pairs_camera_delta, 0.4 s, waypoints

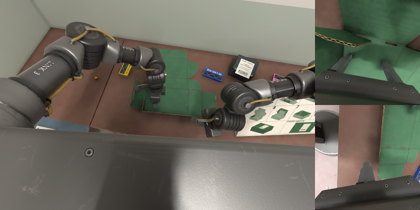R 200 87 683, -14 19 97, -16 -97 17, 0. L -3 -33 814, 3 41 91, 10 -91 41, 88. Base. Camera 744, 0 -41 -91

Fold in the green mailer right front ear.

R: position x=+5 y=+1 z=+52 rotation rx=+3.2 ry=-0.2 rz=-0.2 | L: position x=-1 y=+6 z=+14 rotation rx=-0.3 ry=+0.1 rz=+0.0 grip=+1 | base forward=+0 left=+0 turn_left=+0.0
